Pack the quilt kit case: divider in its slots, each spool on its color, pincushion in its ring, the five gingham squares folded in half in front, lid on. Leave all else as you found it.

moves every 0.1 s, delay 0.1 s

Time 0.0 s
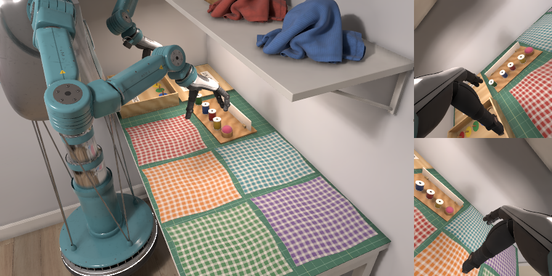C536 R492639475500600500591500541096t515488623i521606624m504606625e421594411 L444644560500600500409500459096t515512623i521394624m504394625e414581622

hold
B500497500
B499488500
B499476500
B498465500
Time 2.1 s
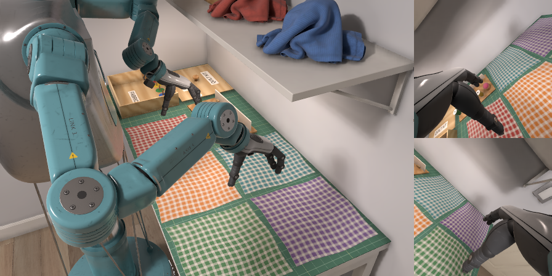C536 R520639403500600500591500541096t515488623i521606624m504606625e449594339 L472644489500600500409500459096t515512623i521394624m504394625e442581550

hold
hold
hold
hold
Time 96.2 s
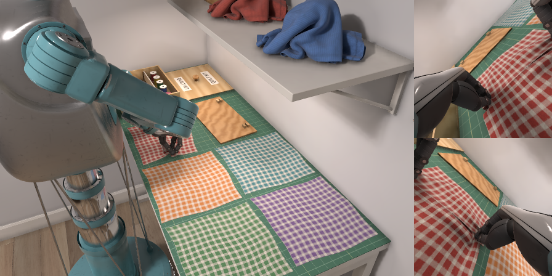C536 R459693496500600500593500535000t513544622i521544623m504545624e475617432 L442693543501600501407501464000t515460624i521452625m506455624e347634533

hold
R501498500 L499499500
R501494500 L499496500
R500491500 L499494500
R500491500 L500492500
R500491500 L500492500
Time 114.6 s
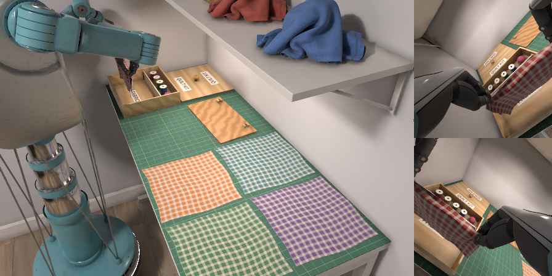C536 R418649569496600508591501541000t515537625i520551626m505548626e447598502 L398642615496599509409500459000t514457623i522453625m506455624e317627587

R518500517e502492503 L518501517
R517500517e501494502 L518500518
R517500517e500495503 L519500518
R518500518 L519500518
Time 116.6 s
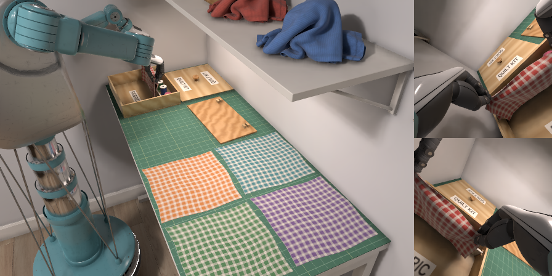C536 R437667587496599509592500540000t515537625i520551626m505548626e441601506 L419657633496599509409500459000t514457623i522453625m506455624e335621589

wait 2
R498505498 L497505498500501500500
R495509496 L493510495
R493511494500499499500 L490513493
R492510494 L489513493
R492511494 L489513493
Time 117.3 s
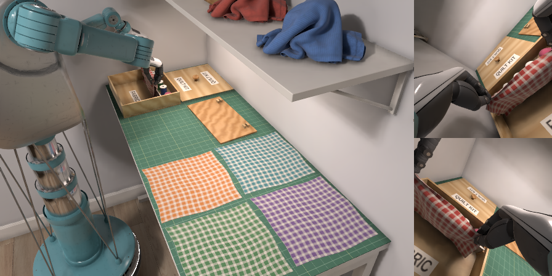C536 R435670586496600509591499541000t515537625i520551626m505548626e440604505 L416661631496599509408500460000t514457623i522453625m506455624e331624587

R491510494 L489513493
R491509494 L488513493
R491508495 L487513493
R492508495 L487512493
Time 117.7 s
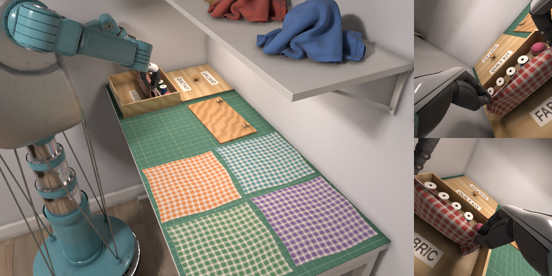C536 R431675583497600509591499541000t515537625i520551626m505548626e439606504 L411666628496599509408500460000t514457623i522453625m506455624e325627585

R492508495 L487512493
R491509494 L488512493
R490509494 L488513493
R491509495e497503501 L488513493
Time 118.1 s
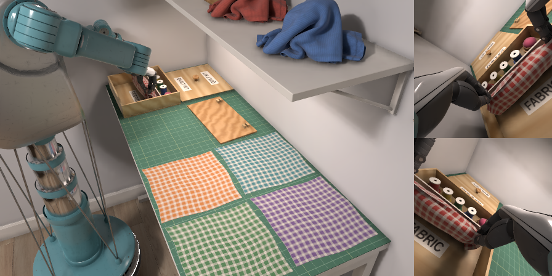C536 R428678581496600509591499541000t515537625i520551626m505548626e437609503 L406671625496599509408500460000t515457623i522452625m506455624e319630582

R491509495500500501500e497502501 L487512493499500501500
R491508495499500502500 L487512494498500502500
R490508494498500503500 L488512494498500503500
R490509494498500504500 L488513494498500504500
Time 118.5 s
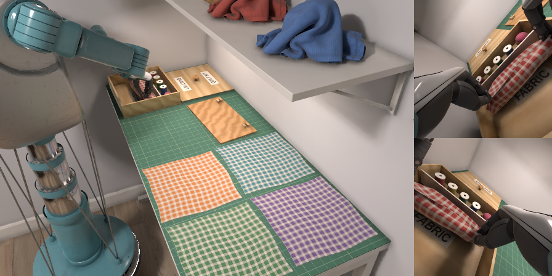C536 R423682579495599508591501541000t515537625i520551626m505548626e436610503 L400677623494600508408498460000t515457623i522452625m506455624e315631581

R491509495498500504500 L488512494498499504500
R491509495498500504500 L488512494498499504500
R490509495498499504500 L488512494499500504500
R489509494498499504500 L488512494499500504500
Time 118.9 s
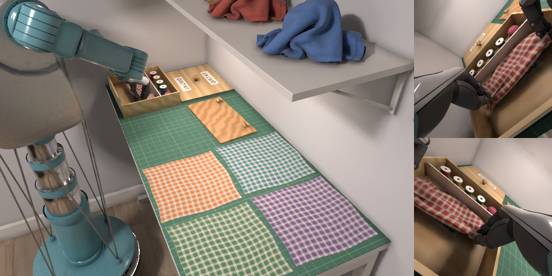C536 R419686577489599506591508541000t515537625i520551626m505548626e434612503 L395682620489599505409492459000t515457623i522452625m506455624e312632579

R490508494498500504500 L488512494498500504500
R491507495498500503500 L489511495498499503500
R493506497499500503500 L491508496498499503500
R496504498 L495505497
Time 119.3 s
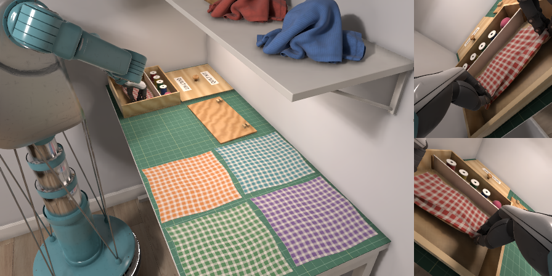C536 R415689575484599503590514541000t515537625i520551626m505548626e433614502 L390687618483599503410486459000t515457623i522452625m506455624e310633578

L499502499
hold
hold
hold
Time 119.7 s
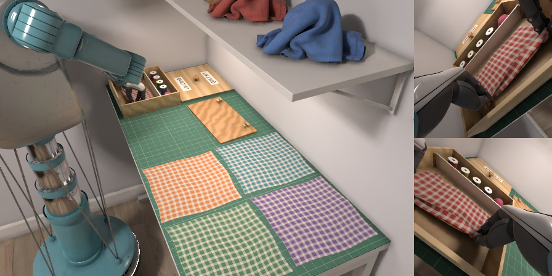C536 R414689575483598503590515541000t515537625i520551626m505548626e433614502 L389687618482598503410485459000t515457623i522452625m506455624e310633578

Rt501515494i500490496m500496497 L501500500t504475487i497518490m499507495
Rt500506497i501499499m499505499 L502500501t502490495i499504497m499496499
R499500500t500495499i500511500m499511499 L502500501t500508500i500489500m498485501
Rt499491499i500512499m500516500 L502500501t499516502i499490500m497481502
R498500500t499489500i500514499m500514500 L502500501i500487501m499484502
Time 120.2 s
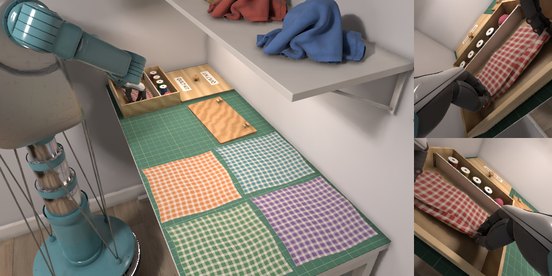C536 R414689575483598503590515541009t515534624i521559625m504557625e433614502 L390687618482598503410485459003t515462623i522444625m505442625e311633579

R498500499t500494500i500507500 Li500490501
R497499498m500503500 Li500494500
R497499498 L501499501
R496498498 L501498501
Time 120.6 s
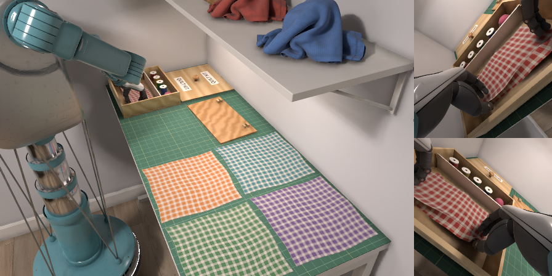C536 R413689574483598503590514541023t515528624i521566625m504565625e433615502 L390687618482598503410485459022t515472625i521435625m504435625e312632579

R496496498 L501497500
R496492498 L500494500
R497488499 L499490500
R498484499e507492503 L499486500
